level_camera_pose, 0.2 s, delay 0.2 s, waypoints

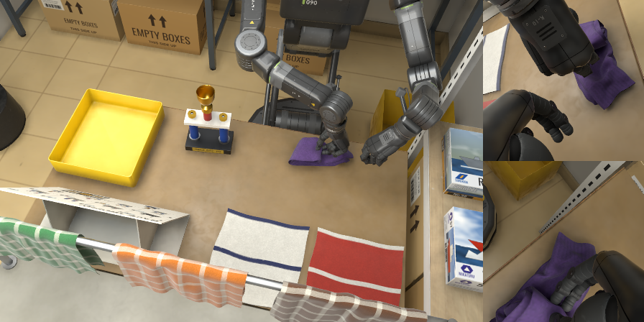R 268 1131 773, -47 88 -1, 88 47 1, 7, tips 15 37 124, 24 59 125, 6 59 124, -10 41 63, -22 40 55. L 424 1087 714, 21 98 4, 96 -21 19, 32, tips 15 -23 124, 23 -70 126, 6 -70 125, -10 -41 66, -21 -39 60. Base. Camera 1173, 1 84 54, 100 -1 0
R567783443453588499588547501007t500500500i500500500m500500500r500500500l500500500 L606772429521598504596479519032t500500500i500500500m500500500r500500500l500500500 B500500500

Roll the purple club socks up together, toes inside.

R573782443488599500599512501022t500491501i500507500m500506501r500499503l500500503 L606772429520598504596480519032t500501500m500499500r500500499 B500500501
